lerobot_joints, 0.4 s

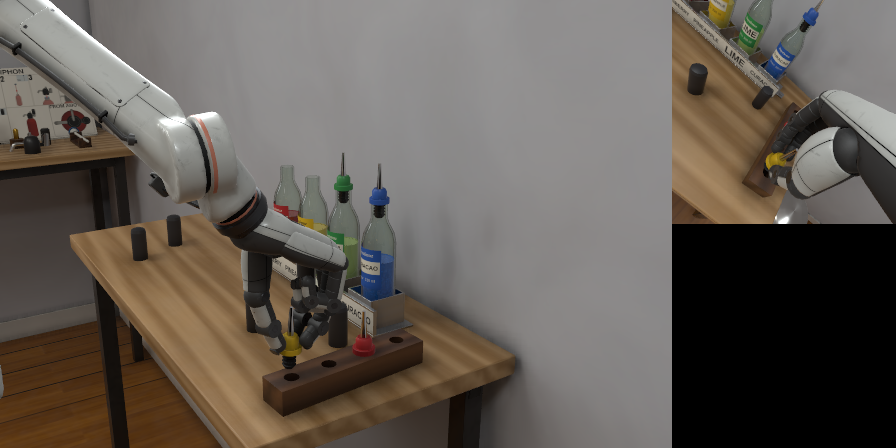R joints 53 19 105 32 54 -105, 498 -371 94, 0 0 -100, 99 13 0, 16, tips 21 48 176, 34 85 178, 9 85 178, -14 58 86, -30 57 78. Torso joints 519. Base. Camera 91 -1099 507, 53 80 -30, 83 -55 -1
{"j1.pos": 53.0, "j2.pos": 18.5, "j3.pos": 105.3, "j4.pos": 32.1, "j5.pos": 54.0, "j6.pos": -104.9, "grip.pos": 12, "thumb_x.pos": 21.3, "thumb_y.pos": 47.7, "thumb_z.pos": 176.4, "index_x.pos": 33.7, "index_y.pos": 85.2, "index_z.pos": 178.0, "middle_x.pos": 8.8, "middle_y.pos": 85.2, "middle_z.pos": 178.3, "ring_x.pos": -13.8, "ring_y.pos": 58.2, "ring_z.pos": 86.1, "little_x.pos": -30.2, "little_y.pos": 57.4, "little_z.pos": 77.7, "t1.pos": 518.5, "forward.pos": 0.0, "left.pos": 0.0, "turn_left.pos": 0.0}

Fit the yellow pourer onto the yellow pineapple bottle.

{"j1.pos": 44.7, "j2.pos": 9.1, "j3.pos": 111.2, "j4.pos": 30.9, "j5.pos": 50.5, "j6.pos": -94.6, "grip.pos": 0, "thumb_x.pos": 22.4, "thumb_y.pos": 58.2, "thumb_z.pos": 173.4, "index_x.pos": 32.6, "index_y.pos": 80.9, "index_z.pos": 176.8, "middle_x.pos": 8.8, "middle_y.pos": 78.6, "middle_z.pos": 175.7, "ring_x.pos": -14.7, "ring_y.pos": 59.6, "ring_z.pos": 82.3, "little_x.pos": -30.2, "little_y.pos": 57.9, "little_z.pos": 75.7, "t1.pos": 518.5, "forward.pos": -0.1, "left.pos": 0.2, "turn_left.pos": 0.0}
